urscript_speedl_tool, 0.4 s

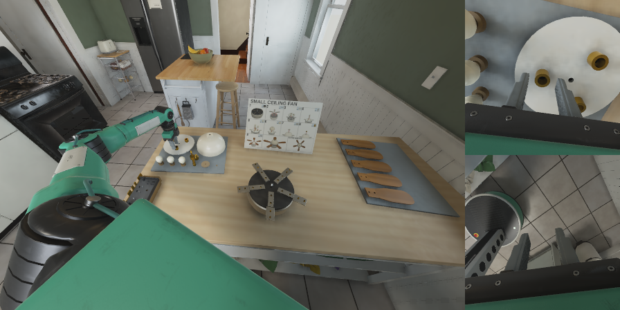R 582 377 -199, 0 100 0, 86 0 -52, 38. L -346 616 700, 1 100 1, 4 -1 100, 40. Base. Head 30 45. Camera 678, 0 71 71, 100 0 0

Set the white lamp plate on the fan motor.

speedl(in_tool([0.000, 0.000, 0.000, 0.00, 0.00, 0.00]), a=5) # right
rq_move(167) # right
speedl(in_tool([-0.004, 0.000, 0.048, 0.00, 0.00, 0.00]), a=5) # left
rq_move(162) # left
set_base([0.000, 0.000, 0.000])
set_head([0.00, 0.00])
